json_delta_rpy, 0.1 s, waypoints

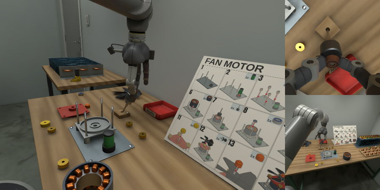R 623 -395 923, 7 10 -99, 81 58 11, 19, tips 0 -23 175, 30 95 177, 0 20 177, -30 95 176. Camera 223 -852 1111, 66 67 -33, 73 -69 5

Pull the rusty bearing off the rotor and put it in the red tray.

{"arm": {"position": {"x": 1.1, "y": 1.0, "z": 1.8}, "rotation": {"roll": -5.2, "pitch": 6.8, "yaw": 3.2}, "grip": 0.03, "thumb": {"thumb_x": 0.0, "thumb_y": 37.1, "thumb_z": -19.5}, "index": {"index_x": 0.0, "index_y": -0.6, "index_z": -0.2}, "middle": {"middle_x": 0.0, "middle_y": -53.9, "middle_z": -38.8}, "ring": {"ring_x": 0.0, "ring_y": -0.7, "ring_z": -0.2}}}
